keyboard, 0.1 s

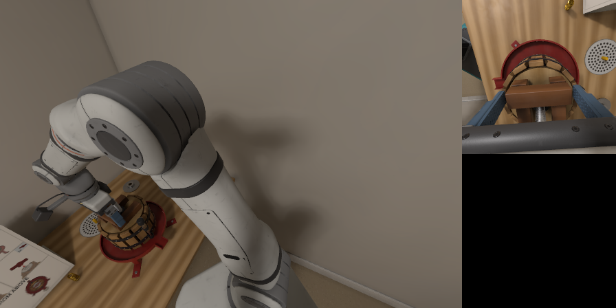R -388 516 272, 0 100 -1, -91 0 41, 105. Base. Camera 765, 0 68 73, 100 0 0

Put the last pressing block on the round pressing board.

> r10
